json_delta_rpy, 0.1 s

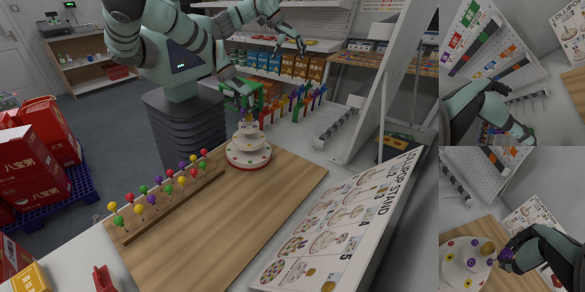R 415 -36 237, 0 1 -100, 99 13 0, 19, tips 13 21 105, 18 55 106, 3 52 105. L 420 202 357, 0 0 -100, -87 -50 0, 81, tips 13 10 103, 18 -89 104, 3 -90 105. Base. Camera 838 -525 577, -60 52 -61, 69 72 -7

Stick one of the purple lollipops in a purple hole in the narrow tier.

{"right": {"position": {"x": -0.1, "y": 0.0, "z": -2.3}, "grip": 0.26, "thumb": {"thumb_x": -0.1, "thumb_y": -1.4, "thumb_z": 0.1}, "index": {"index_x": 0.1, "index_y": 1.8, "index_z": 0.1}, "middle": {"middle_x": -0.1, "middle_y": 1.6, "middle_z": 0.0}}}
